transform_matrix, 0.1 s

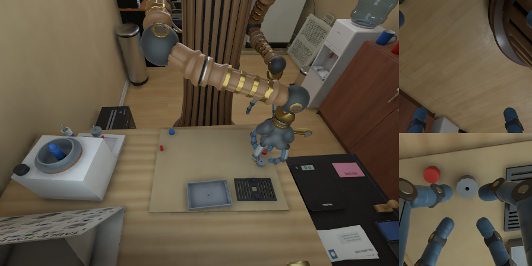R 607 182 868, -1 -1 -100, 62 -79 0, 56, tips 0 -38 179, 37 0 179, 0 38 179, -38 0 179. L 201 324 751, 0 10 -99, 20 -97 -10, 195, tips 0 110 179, 110 0 179, 0 -110 179, -110 0 179. Base. Camera 1036 -111 1492, -65 4 -76, 1 100 4
right matrix: 0.787 0.617 -0.013 0.607 0.617 -0.787 -0.010 0.182 -0.016 0.000 -1.000 0.868; gripper: 0.056; thumb: 0.000 -0.038 0.179; index: 0.037 0.000 0.179; middle: 0.000 0.038 0.179; ring: -0.038 0.000 0.179
left matrix: 0.979 0.204 -0.003 0.201 0.203 -0.974 0.105 0.324 0.019 -0.103 -0.995 0.751; gripper: 0.195; thumb: 0.000 0.110 0.179; index: 0.110 0.000 0.179; middle: 0.000 -0.110 0.179; ring: -0.110 0.000 0.179
base: 0.000 0.000 0.000

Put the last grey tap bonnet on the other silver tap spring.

right matrix: 0.789 0.614 -0.004 0.610 0.614 -0.789 -0.001 0.191 -0.003 -0.002 -1.000 0.863
left matrix: 0.979 0.204 -0.002 0.201 0.203 -0.974 0.104 0.324 0.019 -0.102 -0.995 0.751
